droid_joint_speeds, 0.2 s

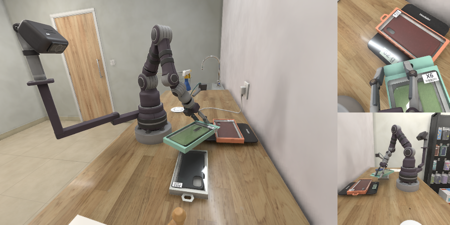R joints -7 29 -11 139 -43 11 88, 169 135 996, -1 60 -80, 99 12 8, 40. Camera 573 -304 1260, -77 53 -35, 59 81 -7

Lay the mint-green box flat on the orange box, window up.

[-0.66, 0.24, 0.49, -0.62, 0.22, 0.10, 0.46, 0.69]
